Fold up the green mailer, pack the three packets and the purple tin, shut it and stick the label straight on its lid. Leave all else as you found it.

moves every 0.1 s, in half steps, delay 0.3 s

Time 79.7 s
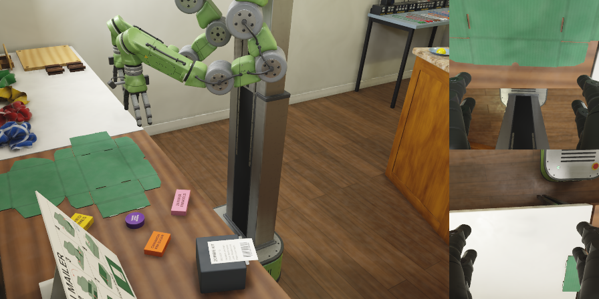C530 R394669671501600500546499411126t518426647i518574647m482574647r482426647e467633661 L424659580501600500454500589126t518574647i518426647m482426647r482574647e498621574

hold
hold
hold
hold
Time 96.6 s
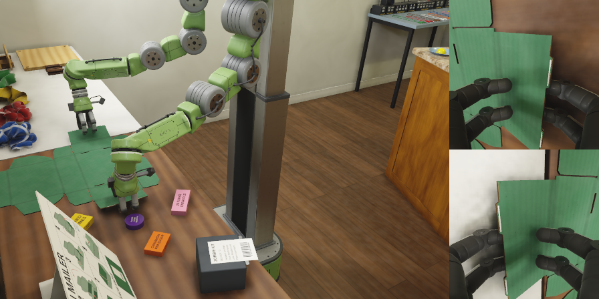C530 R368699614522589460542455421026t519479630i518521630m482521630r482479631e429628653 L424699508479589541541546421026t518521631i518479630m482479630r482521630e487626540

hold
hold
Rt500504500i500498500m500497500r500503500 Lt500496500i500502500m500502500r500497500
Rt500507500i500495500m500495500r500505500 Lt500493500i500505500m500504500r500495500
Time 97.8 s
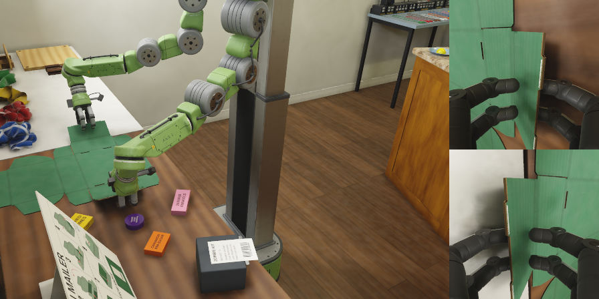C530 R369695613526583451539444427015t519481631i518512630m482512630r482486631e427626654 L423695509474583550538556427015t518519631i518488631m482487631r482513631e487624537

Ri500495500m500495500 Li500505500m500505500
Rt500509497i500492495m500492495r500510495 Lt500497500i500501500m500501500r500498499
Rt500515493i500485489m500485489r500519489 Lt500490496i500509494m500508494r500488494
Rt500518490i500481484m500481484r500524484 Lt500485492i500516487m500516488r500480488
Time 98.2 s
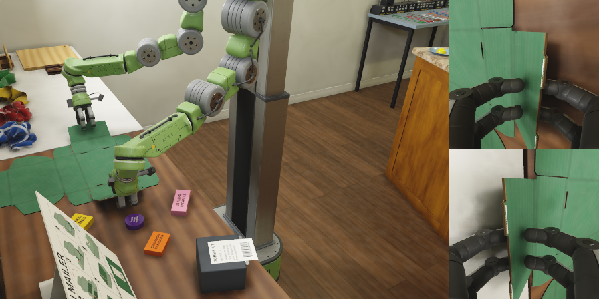C530 R369695613526583451539444427009t519481631i518506631m482506631r482484631e427626654 L423695509474583550538556427009t518519631i518494631m482493631r482516631e487624537

Rt500513493r500522486 Lt500484490i500522482m500520484r500476483
Ri500480484 Lt500487492m500520485r500478485
R501498504504500502500t500511493m500480484 L503496500496500498500
R501492504515500507500 L495492514488500494500
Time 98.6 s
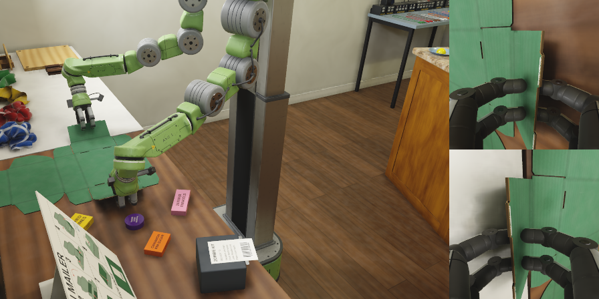C530 R369695613526583450539444427000t519488629i518504629m482504629r482488629e427626654 L423695510473582550538557427001t519512629i518495630m482495629r482511630e487624537

R501486504524500512500 L487488529477500489500
R506486501526500516500 L486486535473500487500r500480486
R510488493525500514500 L488488531475500486500
R509492489521500512500 L490490524479500488500
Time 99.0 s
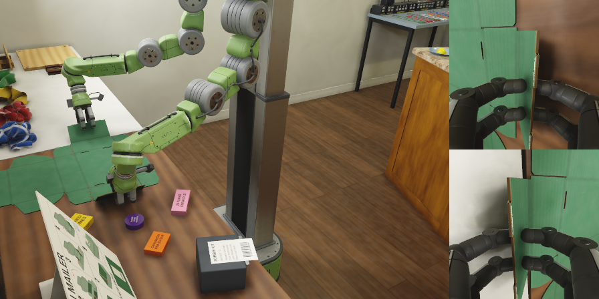C530 R369693613523588457541452423000t519489629i518504629m482504629r482489629e430626653 L421694513477587543541549423000t519511628i518495630m482495629r482510629e488624542

R506494488516500508500 L493494517483500490500
R504498492 L495498511t500490495m500520484r500480487
L497500507497502500500
R503500498501498502500
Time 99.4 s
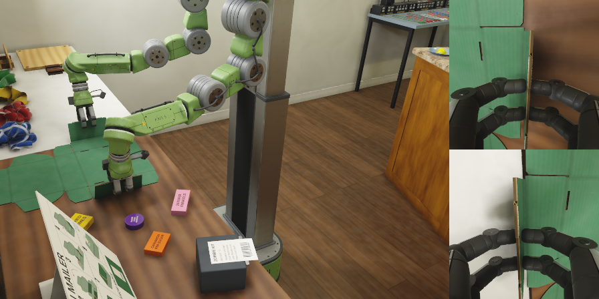C530 R370692612515594470544466417000t519489628i518504629m482504629r482489629e434626651 L420692517484594530544534417000t519510628i518496630m482496629r482510629e488624548

hold
R503500500
L500500503500500500500 B499499500
Li500521481 B492496501
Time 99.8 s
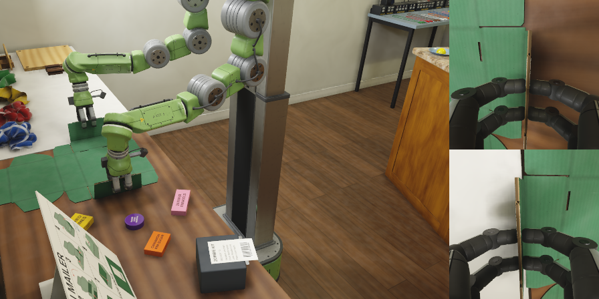C530 R370692611514595473544470416000t519489628i518504629m482503629r482489629e435626650 L419691518485595528544531416000t519510628i518496630m482496629r482511629e488625549

B479490504
B465484507
B455479508
R511496509 B453478508
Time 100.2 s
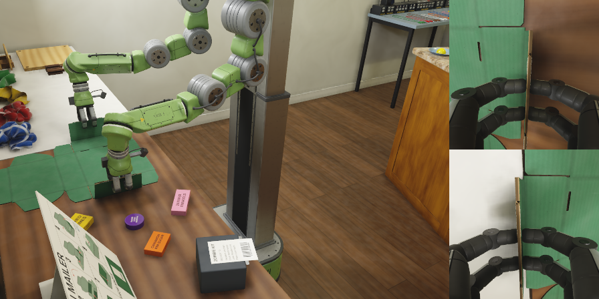C530 R372692613514595474544470416000t519489628i518504629m482503629r482489629e438626653 L421692519485595528544532416000t519510628i518496630m482496629r482510629e491624553

B457480507
Rt500510495i500480483m500480483r500520488 B467485506
B482492504
hold
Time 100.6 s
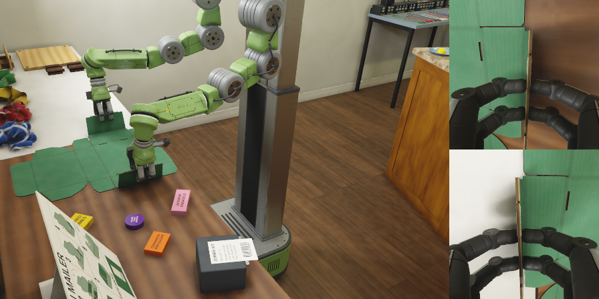C530 R387691629514595473547469417000t519489628i518504629m482503629r482489629e450626668 L438690537484595527546531417000t519510628i518496630m482496629r482510629e506625569

Lt500491496m500520483
hold
hold
L507498510
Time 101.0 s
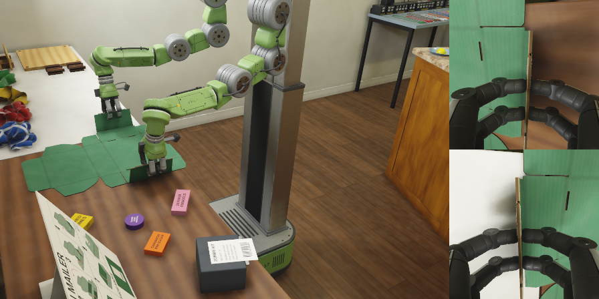C530 R389692631515595474547469417000t519489628i518504629m482503629r482489629e452626672 L441692539484595527547531418000t519510628i518496630m482496629r482511629e509624573

hold
hold
hold
hold
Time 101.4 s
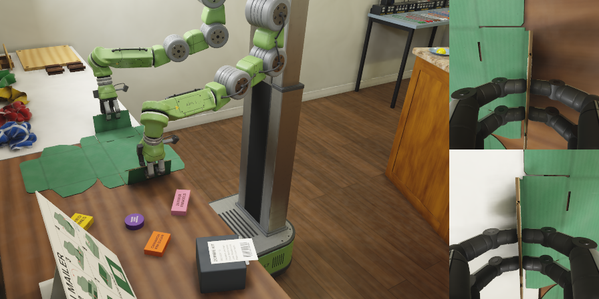C530 R389692631515595473547469417000t519489628i518504629m482503629r482489629e453626672 L441691539484595527547531418000t519510628i518496630m482496629r482511629e509625573

hold
hold
Rm500480482 Li500522480m500521482r500480488
R504498499
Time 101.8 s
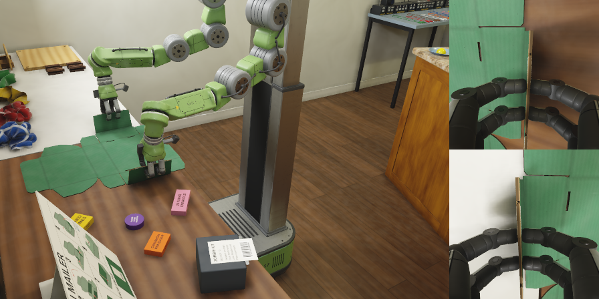C530 R389692631515595474547470417000t519489628i518504629m482503629r482489629e453626672 L441692539484595527547531418000t519510628i518496630m482496629r482511629e509625573

R507498490505500504500 L499500508492500496500
R513500481513500508500 L493500515486502491500
R516500471521500512500 L488502521481502487500
R519502464525500514500 L486506525475500486500
R519506464526500516500 L485510531474500484500
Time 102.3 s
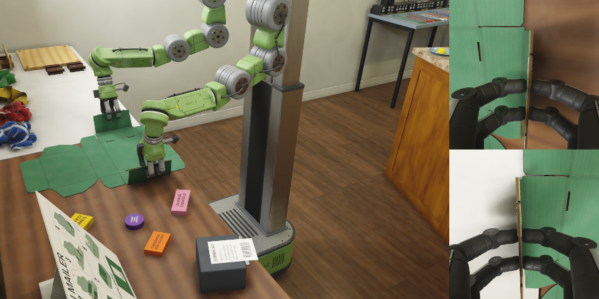C530 R389692630513596477547473416000t519489628i518503629m482503629r482489629e454626670 L441691540486596523548527416000t519511628i518496630m482496629r482511629e508625575

R518508467525500514500 L485514531474500484500
R518510467525500514500t499510495i500479481m500479480 L485516531474502484500
R518510470522498514500t500508497i500483486m500483486r500516492 L487516529478502486500t500493498i500517486m500516487r500484492
R515502472502498503500t500503499i500493495m500493495r500507498 L488510524496500498500t500497499i500507495m500507496r500493498
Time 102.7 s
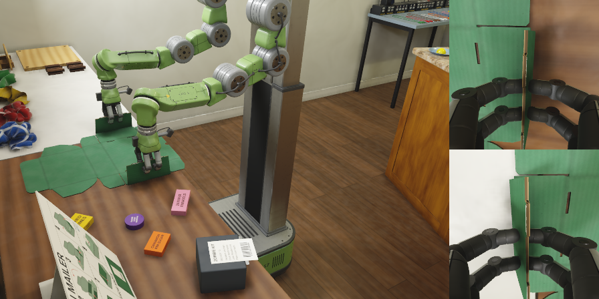C530 R392692625502600496549496413000t519488628i518504630m482504630r482488629e458626665 L438692543498600504549505413000t519511628i518496630m482496629r482512629e506625580

R514494478481500491500t501500500i500500499m500500499r500501501 L491500519517500510500t500500499i500501499m500501499r500499500
R512490482471500484500t500499500i500500499m500500499r500500501 L494492516529500516500t500501500i500500498m500500498r500499500
R509490486471500484500t500499500i500500497m500500497r500499500 L494490516530500518500t500501500i500500497m500500497r500500501
R511490487471500484500t500498500i500500497m500500497r500499501 L494492516529500516500t500502501i500500497r500501502
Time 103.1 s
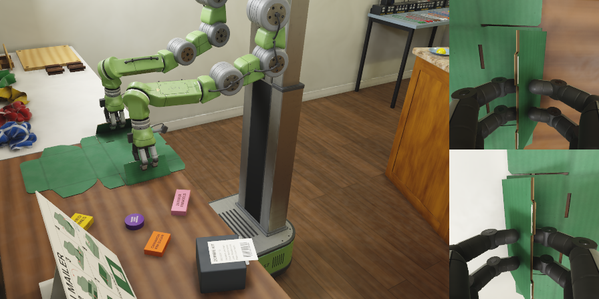C530 R394694621497600506549507413003t519487629i518506632m482505632r482486629e459627663 L436694547504600494549492413002t519513628i518494632m482494632r482513629e504625583

R509492486471500484500t500495501i500504496m500504496r500496501 L493492515529500516500t500506502i500496496m500497496r500505502
R509492486471500484500t500493503i500509496m500509496r500494503 L492492516529500516500t500508504i500491496m500492496r500507504
R509494486471498484500t500494504i500509495m500509495r500494504 L493494517529502516500t500508505i500491495m500492495r500507505
R512504482475498486500t500496504i500507496m500507496r500496504 L491504519525502514500t500505504i500494495m500494495r500505504
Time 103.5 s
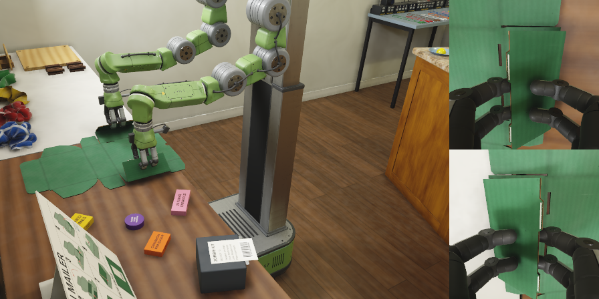C530 R396692618506599489549487414009t519485627i518510633m482510633r482484628e458626665 L435692550494599511549512414008t519514627i518490634m482490633r482514627e506625580

R511512485482500488500t499498502i500502500m500502500 L493512517520500510500t500500501i500498500m500498500r500503502
R509514486483500490500t500504500i500499502m500499502r500504500 L492514516517500510500t500495500m500500502r500499501
R509514489484500492500t500508498i500497500m500497500r500506497 L495514514514500509500t500494498i500500501m500500501r500497498
R507510493489500495500t500511496i500492497m500492497r500512495 L499510508509500506500t500492497i500505498m500505498r500491496
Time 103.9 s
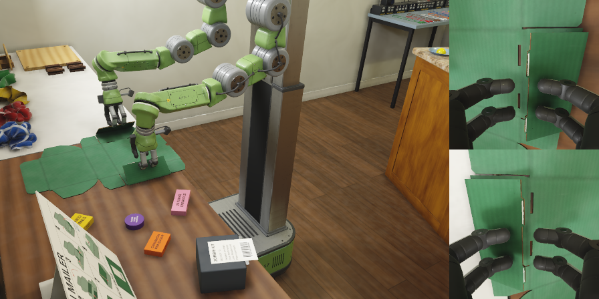C530 R398691614517594471547466418027t519477631i518519629m482519629r482477631e456626667 L433691553484594529546534418026t519523631i518481629m482481628r482523631e507625578

R504502499t500512494i500487493m500487493r500515492 L502502503t500491495i500511495m500510495r500486493
R495482514512502506500t500508497i500489495r500511495 L507482490488500494500t500492496i500511495m500511495r500487494
R487464527525500514500t500493503i500506504m500506504r500494504 L515464477475500486500t500496498i500507497m500507497r500492497
R479458540522500514500t500488506 L523458464478500486500t500509505i500493505m500493505r500507505
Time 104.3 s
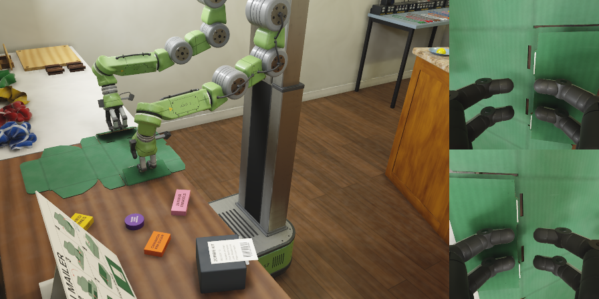C530 R400694611522589461544455422013t518486628i518515628m482515628r482485628e455627668 L431694556478590539544545422016t519515629i518483628m482483628r482518629e507626576

R471460548513500508500t500488505i500509505 L527460451487500492500t500512506
R453458544508500504500t500495503 L513458436492500496500t500512506
R435454530507500503500t500501500 L493456429495500496500
R426464504t500503499 L464464432496500498500t500499500r500502501
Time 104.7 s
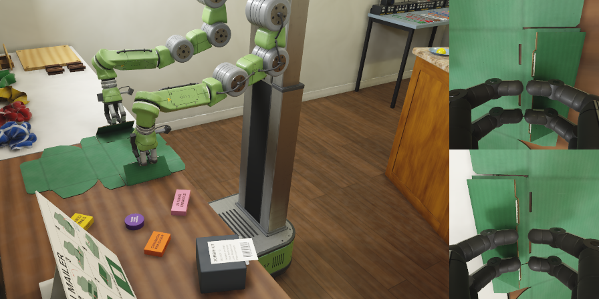C530 R396687618515595473547469417019t518482630i518516630m482516630r482484629e456624669 L435687550485595527547531417011t519514629i518487628m482487628r482512628e507622577

R423476479503500500500 L442476443t500496498
R425488458 L425488458497500500500
R434498446 L420498471t500498499
R452518453 L434518484
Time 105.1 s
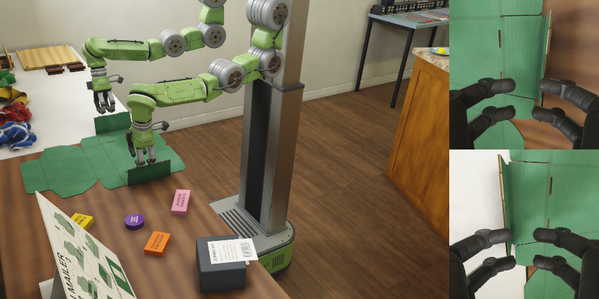C530 R382679622514596476547473416021t518481631i518518631m482518631r482482630e442617665 L431679535487596524547527416023t519521632i518482630m482482630r482518630e498616567

R468534466 L456534490
R486542483 L480542497
R499538496 L496538501
R506524501 L502524503
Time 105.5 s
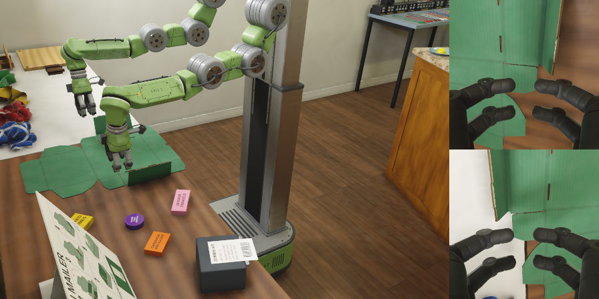C530 R368681612515596477547473416020t518482631i518518631m482518631r482482630e429612657 L415682529488596524547526416020t519518631i518482631m482482630r482518631e484611559

R504506502500500503500
R503500500
R503500500
hold
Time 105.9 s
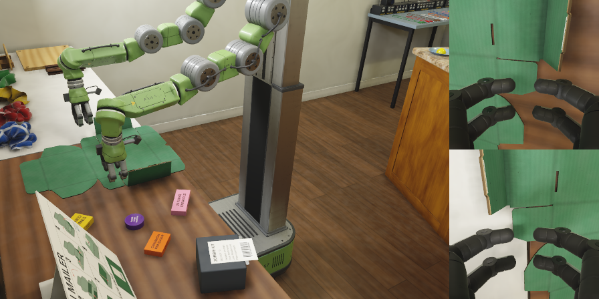C530 R367688611514596477547473416020t518482631i518518631m482518631r482482630e428613657 L414688528488597523547526416020t519518631i518482631m482482630r482518631e483612559

hold
hold
L504498502
hold
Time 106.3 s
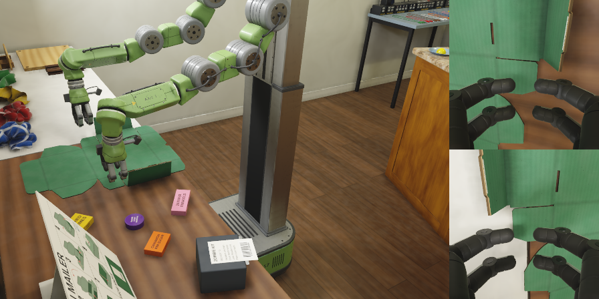C530 R367688611513596477548473416020t518482631i518518631m482518631r482482630e428613657 L413688528487597523547526416020t519518631i518482631m482482630r482518631e483612559

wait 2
R504520499 L504520499
R508542497501502502500 L505542496
R508552497 L502552496
R505550496 L502548496500500500500
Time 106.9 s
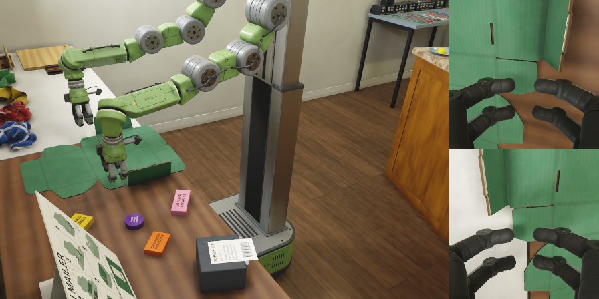C530 R367690611513596477548473416020t518482631i518518631m482518631r482482630e428614656 L414690528487597523547526416020t519518631i518482631m482482630r482518631e483613559

R504538499 L504538499
R504524502 L503522500
R502510503 L504508502
L505504504
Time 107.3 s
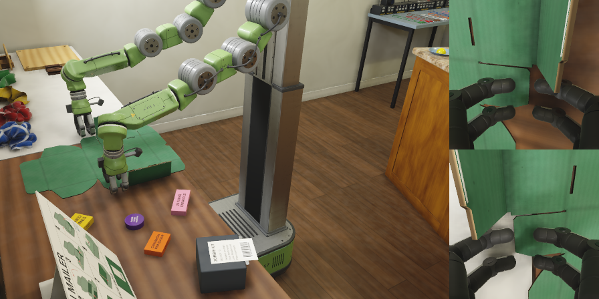C530 R368701610513597478547474416020t518482631i518518631m482518631r482482630e427617655 L414701527488596524547526416020t519518631i518482631m482482630r482518631e481614556

R504502502
L504504505500500500500
hold
hold
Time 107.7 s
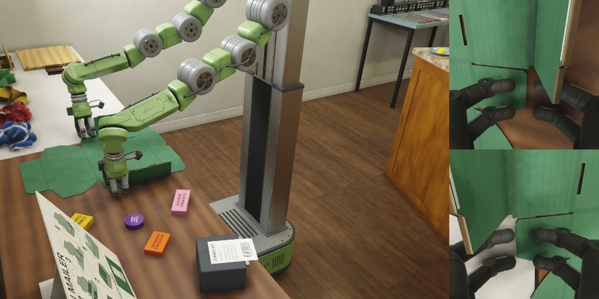C530 R368702610512597477547474416020t518483630i518518631m482518631r482482630e427617655 L414702527488597523547526416019t519517630i518482631m482482630r482518630e480614556

R506500495 L500502510t500501501
R511500487 L497500517
R513500483 L494500522
R516498484 L492500523
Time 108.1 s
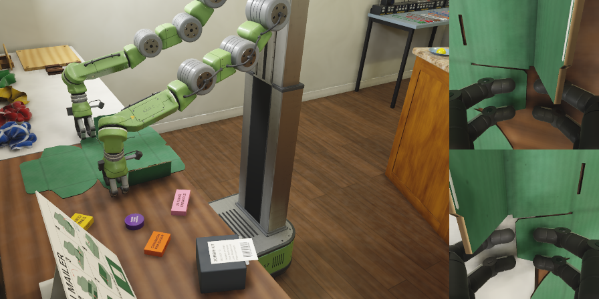C530 R368702609512597478547475416020t518482631i518518631m482518631r482482630e427617655 L413702527488597522547525416020t519518630i518482631m482482630r482518630e480614557

R513492488r500501500 L494494519r500499500
R510488490r500504499 L497490517r500496499
R507482490t500506498r500506498 L498484514t500494498r500494498
R510476490t500508497r500508497 L495476514t499492497r500492497
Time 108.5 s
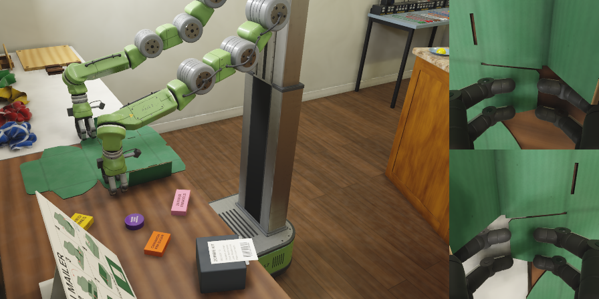C530 R369701607512597478547475415025t518477632i518518631m482518631r482477632e428617654 L412701530488597522547525415024t519522632i518482631m482482630r482522632e480615558

R512470489t500509497r500509497 L494470516t499491497r500490497
R514468485t500510496r500510496 L494466519t500490496r500489496
R515470479t500510496r500511496 L492470523t500489496r500489496
R516476478t500510496 L490476527t500490496r500490496
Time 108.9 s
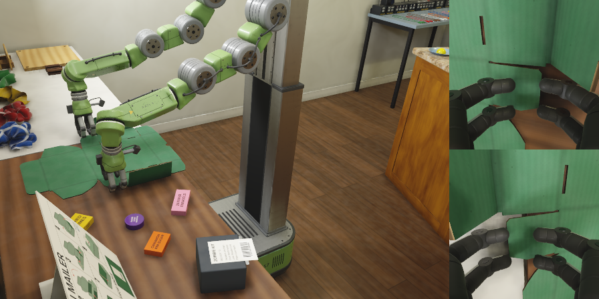C530 R369696607512597478547475415025t518477632i518518631m482518631r482477632e429616654 L412696530488597522547525415025t518524633i518482631m482482630r482523632e481614559

R518482474t500508498r500508498 L488482531t500491497r500492497
R520486473 L487486534r500494499
R520488473r500502501 L487488534t500497501r500498501
R516490478498500497500t500496503i500503500m500503500r500496503 L490490527503500500500t500504503i500497500m500497500r500504503
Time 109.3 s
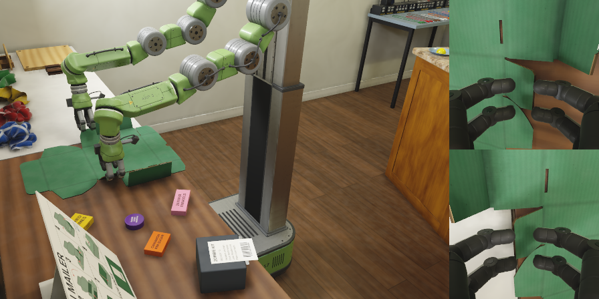C530 R371689603511597478547475416016t518486627i518518631m482518631r482486627e431614653 L410689533488597522547525415016t518514627i518482631m482482630r482514627e481612561

R504490499491500494500t500494504r500494504 L504492505511500505500t500507504r500507504
R490494524486500491500t500492504r500492504e494498509 L518494480516500508500t500508504r500509504e511508475
R482508537490500493500t500494503r500494502 L523508466512500506500t501507503r500507503
R482522540t500496501 L524522465t500504501i500499500r500504501
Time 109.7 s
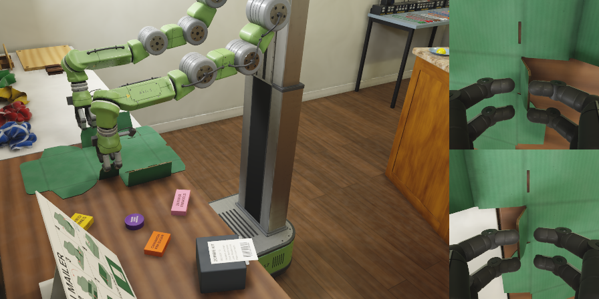C530 R373686600513596475547472416019t518485629i518520631m482520631r482485629e432613652 L408686537486596525547528416018t518515628i518480631m482480631r482514628e481611562

R482532540497500500500 L524532465
R484536536t500500499 L524538468
R492546523 L514546482
R502554506 L504554499
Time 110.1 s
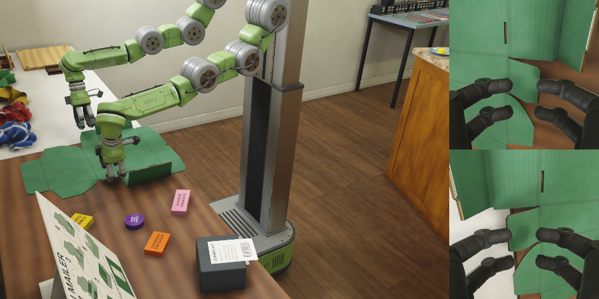C530 R369690608517594470546466418026t518479631i518521631m482521631r482480631e428614657 L413691529484594530546534418026t518521631i518479631m482479631r482521631e483613557

R509538491 L497536512
R512516482 L491514519
R516502478 L490502524501500502500
R520498476496500498500 L491500531505500504500
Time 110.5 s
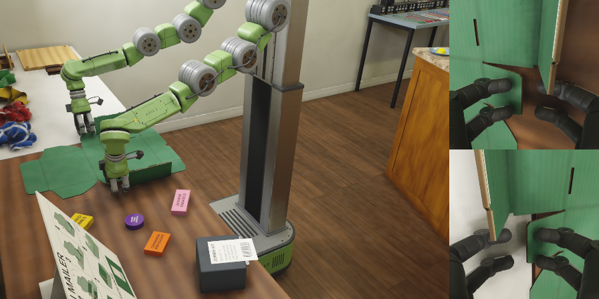C530 R368700610517594470546465418026t518479630i518521631m482521631r482479631e425616657 L414700528484594530546534418026t518521631i518479631m482479630r482521631e482614554

R516492478483500490500 L493494527517500510500
R513484483472500485500 L495486521528500515500t501499500
R509474489475500486500t500499501e488500514 L496476518525500514500e503496480
R509466491483500490500e495506511 L496466515518500512500e510510493
